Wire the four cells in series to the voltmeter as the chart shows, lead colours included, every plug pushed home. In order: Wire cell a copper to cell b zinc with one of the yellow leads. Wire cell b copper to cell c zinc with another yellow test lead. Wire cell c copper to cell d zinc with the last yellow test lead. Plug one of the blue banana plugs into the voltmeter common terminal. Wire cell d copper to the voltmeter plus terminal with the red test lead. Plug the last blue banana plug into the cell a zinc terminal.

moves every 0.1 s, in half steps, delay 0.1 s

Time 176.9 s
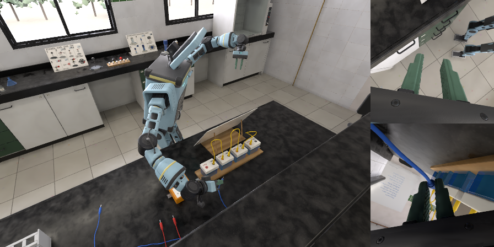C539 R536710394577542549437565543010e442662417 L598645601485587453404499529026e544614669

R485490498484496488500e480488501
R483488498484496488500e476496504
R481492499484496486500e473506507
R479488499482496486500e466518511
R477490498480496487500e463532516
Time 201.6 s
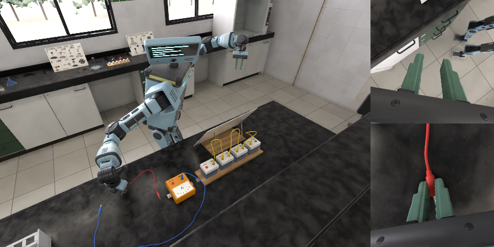C539 R402731395507598520595500468010e386677461 L599645602485587453404499529026e544614669

hold
hold
R500510500500500500524
hold
hold
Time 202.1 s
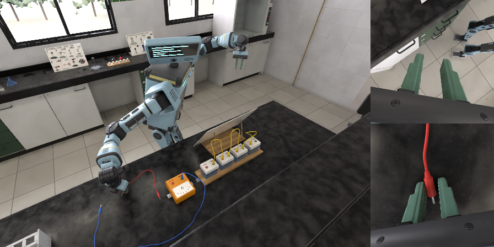C539 R403731395507598520595500469032e387677460 L599645602485587453404499529026e544614669

hold
R487504505
R488480503498504502500
R492454501494504503500
R501448494477508506500
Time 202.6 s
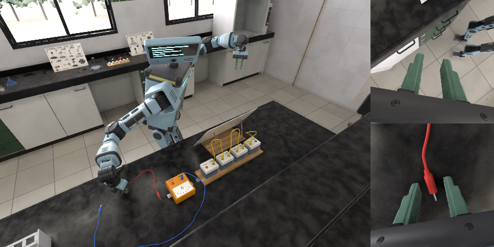C539 R401727395505598517595500468034e385675462 L598645601485587453404499529026e544614669

R503462490463510511500
R501466490454512516500
R503464492454510516500e488526559
R504462496454510516500e501544556
R506464501454508518500e500538558
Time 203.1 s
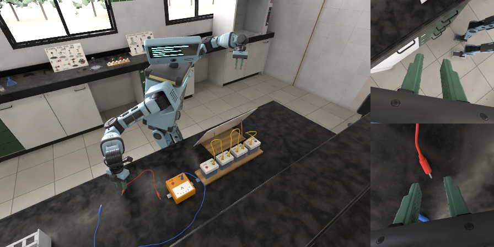C539 R402717393493597478591498459034e381680476 L599645601485587453404499529026e544614669

R505468507454506520500e498528564
R507476515454504520500
R504488522456500522500
R503500528456496522500
R503512530458488522500
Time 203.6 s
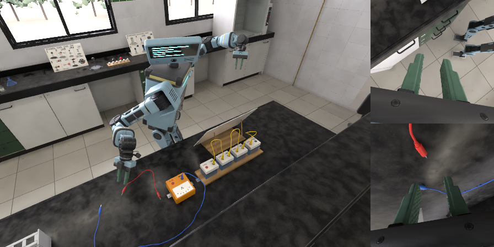C539 R403712398476576440591497459034e381688497 L599645601485587453404499529026e544614669

R503518528464482523500
R502514516479488514500
hold
R500502500
R498502500
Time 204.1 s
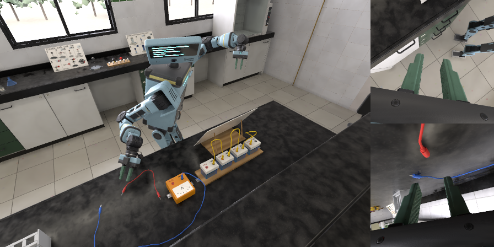C539 R404714401474562426594500467034e385692511 L599645601485587453404499529026e544614669

E501500
E515501
E541502
E575503
E607504
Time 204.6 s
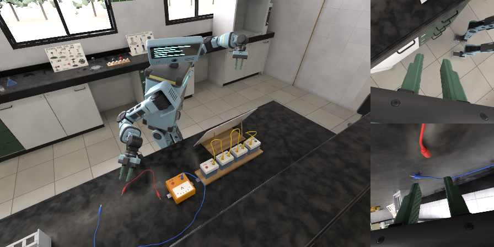C539 R404714401474562426594500467034e385692511 L599645601485587453404499529026e544614669

E632505
E647506
E650507
E641506
E621505
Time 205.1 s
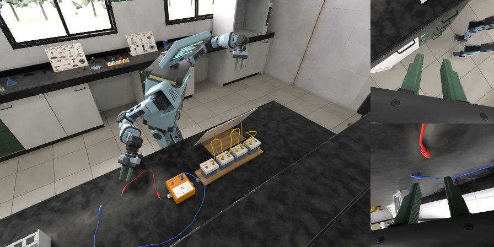C539 R404714401474562426594500467034e385692511 L599645601485587453404499529026e544614669

E592504
E556502
hold
hold
hold
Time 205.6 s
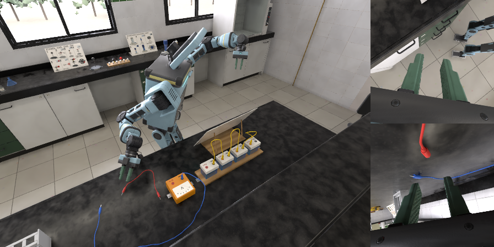C539 R404714401474562426594500467034e385692511 L599645601485587453404499529026e544614669

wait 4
R504500499
R508500498500498500500e506510498 B500500498
R514500496e505510495 B499499496
R517500495500498500500e500506494 B499499493
R521500494500496500500e503508489 B499498491
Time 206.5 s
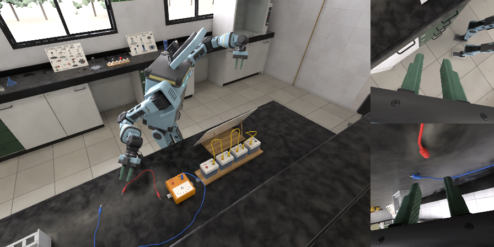C539 R404714401474562426595500467034e385694511 L599645600485587453405499530026e545614668

R528500495500494500500e503508489 B499498489
R533500493500494500500 B499498488
R535500492500494500500 B498498486
R541498490500494500500 B498497484
R543500489500494500500 B498497483
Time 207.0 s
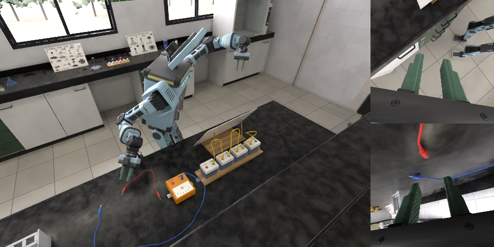C539 R404714401475562425595500468034e382696509 L599645593482587454406499534026e549614663

R547502489500492500500 B498497482
R551500489500492500500 B498497480
R554500489500492500500e511520471 B498497479
R555500488500492500500e513522467 B497497478
R559500487500490500500e510518466 B497496478
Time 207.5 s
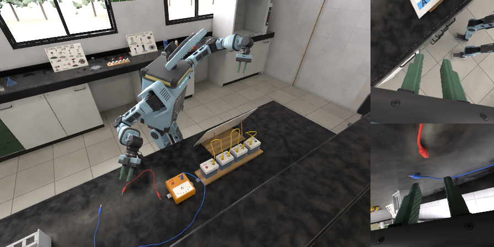C539 R404714401474562425595500468034e379700505 L600645582479587456409499541026e555614655

R559500486500490500500e508514462 B497496477
R560500487500490500500e512516462 B498496476
R562500487500490500500 B498496476
R563500488500490500500 B497496476
R563500487500490500500 B497496476
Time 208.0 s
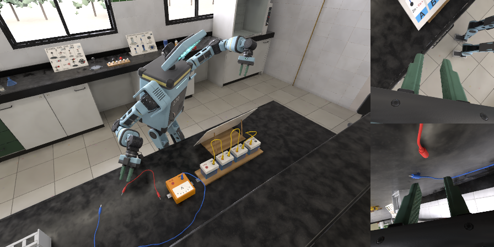C539 R405714401475561425595500468034e374704501 L599645568475587458413499549026e561614645

R561498486500490500500 B497496476
R559500486502490499500 B497496476
R559500487500490500500e518516460 B497496477
R556500488500492500500 B498497478
R554498488500492500500 B498497479
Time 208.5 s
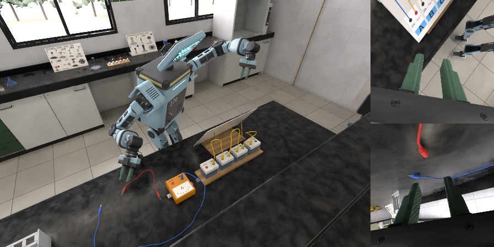C539 R405714401475561425595500468034e371708496 L597645554472587460417499557026e566614635

R553498490500492500500 B498497479
R548502490500492500500 B497497480
R544502489500492500500 B498497482
R542500490500492500500 B498497484
R539498492500494500500 B498497485
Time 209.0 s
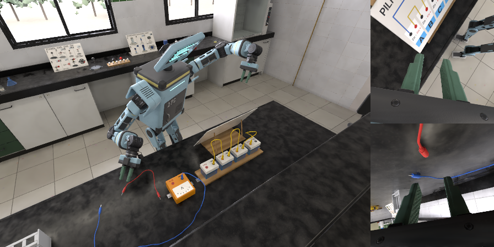C539 R404714401474561425595500468034e368710492 L594645542469587462422499563026e570614626

R534498492500496500500 B498498487
R528500494502496499500e515510483 B499498489
R525500496502496499500e513508487 B499498490
R520500497500496500500 B499499492
R515502496 B500499494
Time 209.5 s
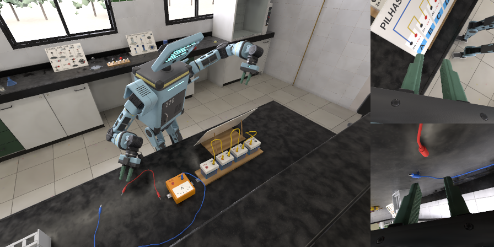C539 R404714401474562426595500468034e367711490 L592645536467587464425499566026e571614621

R509500498
R504500499 B500500498
R503500500
R506500501499498498500 B499500498
R512500498 B500499496
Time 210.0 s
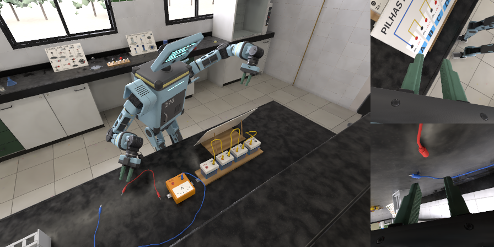C539 R404714401474562426594500467034e367712490 L592645535467587464425499567026e571614620

R516500497500498500500 B500498493
R522500495500496500500 B500498491
R526500494500494500500 B499498490
R530500495500494500500 B499498488
R533500495500494500500 B500497486
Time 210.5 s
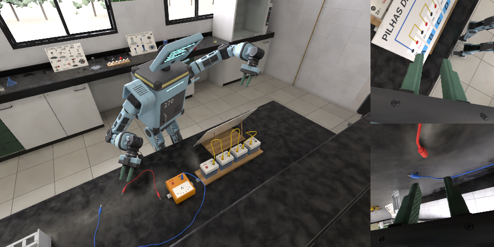C539 R404714401475561425595500468034e365712488 L591645530465587465428499569026e573614615

R537500494500494500500 B500497484
R543500491500494500500 B499497483
R547500492500492500500 B499496482
R550498494500492500500 B499496480
R551500492500492500500e527510468 B499496479
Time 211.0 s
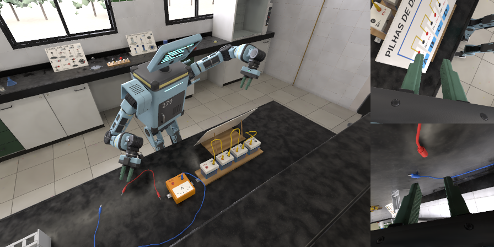C539 R404714401474561425595500468034e364713485 L587645519463587467433499574026e575614606

R555500490501490499500 B500496478
R556500490501490499500 B500496477
R558498491500490500500 B499495477
R559500491500490500500 B499495476
R558500491500490500500 B499495476
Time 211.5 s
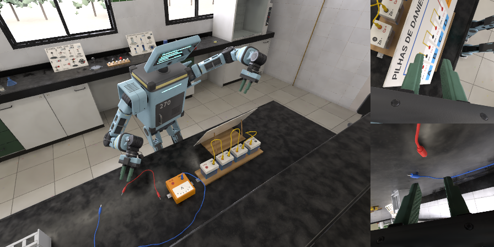C539 R405714401475562425595500468034e363715482 L583645508461587470438499579026e577614593

R560500490500490500500 B499495476
R562500490500490500500 B499495476
R560500491500490500500e537510475 B499496476
R557500490500490500500 B499496476
R557500492500490500500 B499496477
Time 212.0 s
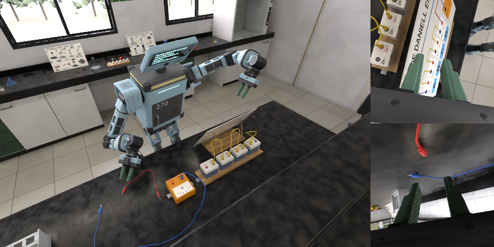C539 R405714401474562425595500468034e363717481 L575645494458587474446499584026e578614580

R554500491500490500500 B500495478
R553500492500492500500 B500495479
R550500492500492500500 B499496479
R547500492501492498500 B499497480
R544498493498492499500 B499497482
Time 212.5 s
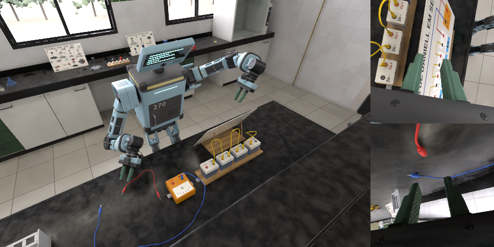C539 R404714401474562426595501467034e364718480 L568645483456587478453499588026e578614569

R541500493500492500500 B499497484
R535500494500494500500 B500497485
R532498495500494500500 B500497487
R530500495 B500497489
R524500497500496500500 B500498490
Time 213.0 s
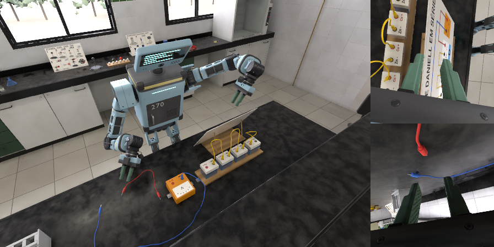C539 R404714401474562426595500468034e364719480 L563645475455587480458499591026e577614561

R519500498 B500499492
R514500498e513504502 B499499494
R510500498500498500500e510504503
B500500499
B500500499
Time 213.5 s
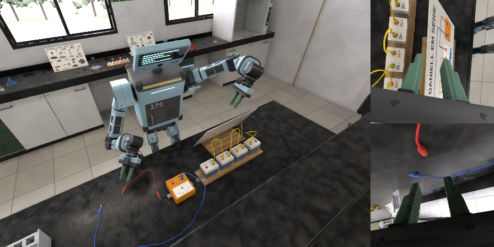C539 R404714401474562426595500468034e365719481 L560645473455587481460499592026e577614558

R504500500 B500499497
R510500498500498500500 B500499495
R514500498 B501499493
R521500499500496500500 B501498492
R526500497500494500500 B501498490
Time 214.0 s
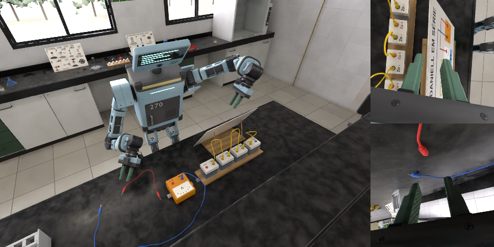C539 R404714401474562426594500467034e365719481 L559645471454587482462499592026e577614555

R528500495 B500498488
R534500498500494500500 B500497486
R538500497500494500500 B501497484
R539500495500492500500 B501497483
R543500494501492498500 B501497482
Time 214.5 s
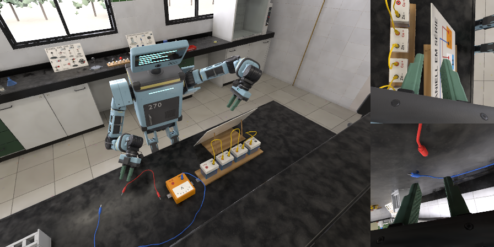C539 R404714401474562426595501468034e365719482 L553645463453587485467499594026e576614547

R547500495500492500500 B501496480
R549498495498492499500 B501496479
R553500496500490500500 B501496478
R554500495500490500500 B501496478
R554500494500490500500 B501495477
